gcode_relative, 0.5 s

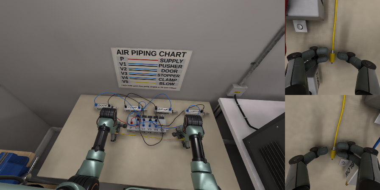R 451 -207 -1, 0 0 -100, 94 33 0, 20, tips 0 -19 129, 12 18 130, -12 18 130. L 452 212 -1, 1 0 -100, -100 -1 -1, 20, tips 0 19 129, 12 -18 130, -12 -18 130. Base. Camera 129 8 770, 66 7 -75, 10 -100 0

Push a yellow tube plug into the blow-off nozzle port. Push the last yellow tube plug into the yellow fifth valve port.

T1 G91 G1 X0.7 Y-0.1 Z-0.2 A0.0 B0.0 C0.0 S5.3
T1 M100 (thumb) 0.0 2.2 0.5
T1 M100 (index) 0.0 -3.4 0.6
T1 M100 (middle) 0.0 -4.0 0.5
T2 G91 G1 X0.0 Y-0.2 Z-0.3 A0.0 B0.0 C0.0 S5.9
T2 M100 (thumb) 0.0 -3.3 -0.8
T2 M100 (index) 0.0 4.6 -0.7
T2 M100 (middle) 0.0 4.6 -0.7
